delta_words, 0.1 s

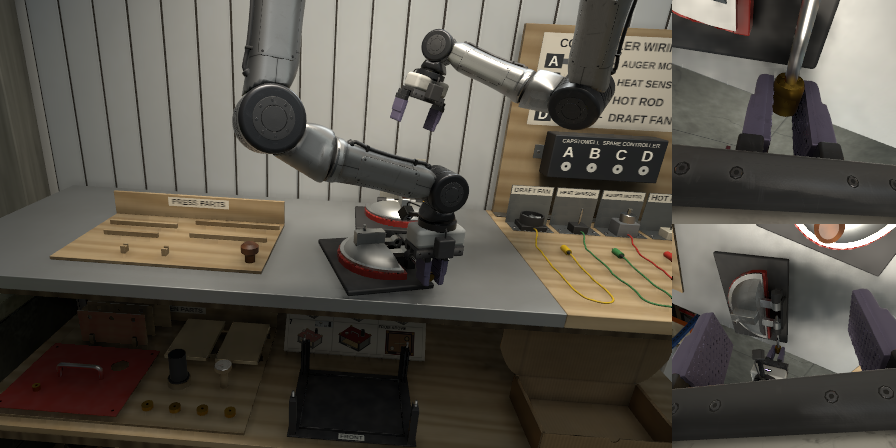R 197 145 1122, -26 96 -4, 87 26 42, 94. L 198 390 772, 0 100 0, 97 0 24, 19. Base. Camera 433, 2 35 94, 100 -5 0

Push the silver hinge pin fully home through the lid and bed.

R right 0 L left 8 away 34 tipaway 0 close 19 B500500500
